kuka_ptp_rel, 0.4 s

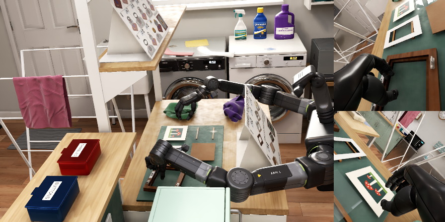R joints 108 26 -69 55 92 -54 -15, 771 -111 82, 25 21 -95, 71 62 32, 28, tips 15 25 124, 21 69 125, 4 69 125, -12 69 122, -27 71 109. L joints 107 41 -70 49 105 -74 -42, 712 312 35, 7 -8 -99, -66 74 -10, 30, tips 15 -24 124, 24 -69 125, 7 -69 125, -10 -40 66, -21 -39 59. Torso joints 117. Base. Camera 52 1511 975, 41 -81 -43, -91 -41 -9

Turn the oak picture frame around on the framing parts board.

R: PTP_REL {A1 -0.03, A2 -0.03, A3 0.03, A4 -0.08, A5 0.01, A6 -0.01, A7 -0.07}
R: GRIP(28.5)
L: PTP_REL {A1 3.22, A2 -6.33, A3 1.74, A4 -7.24, A5 2.39, A6 -10.16, A7 -10.62}
L: GRIP(29.7)
